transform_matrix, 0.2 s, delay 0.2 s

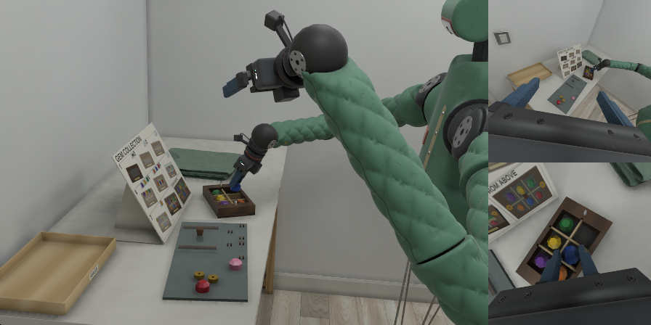R 711 -359 82, 46 -18 -87, -36 -93 0, 33. L 572 468 568, 50 -76 -41, -83 -56 2, 110. Base. Camera 477 1511 758, 10 -95 -30, -99 -12 3
right matrix: 0.811 -0.356 0.464 0.711 -0.307 -0.935 -0.179 -0.359 0.497 0.003 -0.868 0.082; gripper: 0.033
left matrix: 0.250 -0.828 0.501 0.572 -0.331 -0.560 -0.760 0.468 0.910 0.025 -0.414 0.568; gripper: 0.110
base: 0.000 0.000 0.000

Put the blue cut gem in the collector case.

right matrix: 0.807 -0.356 0.471 0.711 -0.307 -0.935 -0.180 -0.359 0.504 0.001 -0.864 0.051; gripper: 0.025
left matrix: 0.250 -0.828 0.501 0.572 -0.331 -0.560 -0.760 0.468 0.910 0.024 -0.414 0.568
